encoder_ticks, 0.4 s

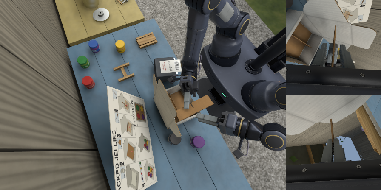R joints -15 49 -9 132 137 85 110, 445 35 218, 61 79 10, -31 35 -88, 2. L joints 63 17 66 132 75 16 140, 432 100 246, 56 -69 -47, 31 -35 88, 27. Torso joints 518. Base. Camera 680 104 861, -14 -30 -94, -89 46 -1
1872,2605,1948,3550,3606,3013,3294,2,2769,2243,2798,3553,2904,2233,3644,27,518,0,0,2048

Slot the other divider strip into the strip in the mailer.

1873,2605,1948,3550,3606,3013,3294,0,2700,2376,2812,3526,2955,2099,3556,27,518,0,0,2048
